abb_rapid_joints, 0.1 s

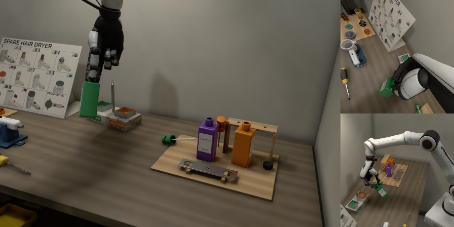R joints -16 32 81 -7 80 -64, 592 210 1042, -43 -27 -86, 47 75 -46, 13, tips 21 46 176, 34 82 178, 9 80 177, -14 61 80, -31 59 72. Torso joints 583. Base. Camera 89 -631 1306, 67 65 -37, 71 -71 4
MoveAbsJ [-15.5,32.3,80.6,-7.2,79.6,-64.5], vmax, fine, tool0;
g_MoveTo 13.5;
Set_thumb [20.6,46.1,176.3];
Set_index [34.2,81.8,178.5];
Set_middle [8.7,80.0,177.3];
Set_ring [-14.3,61.4,79.7];
Set_little [-31.2,59.1,72.5];
Set_torso [582.7];
Set_base [0.0,0.0,0.0];

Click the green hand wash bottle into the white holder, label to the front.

MoveAbsJ [-16.2,36.7,75.1,-0.4,80.9,-82.0], vmax, fine, tool0;
g_MoveTo 0.1;
Set_thumb [24.6,61.1,172.4];
Set_index [32.2,71.8,174.5];
Set_middle [8.7,75.0,175.3];
Set_ring [-14.6,61.8,79.3];
Set_little [-30.4,58.7,72.5];
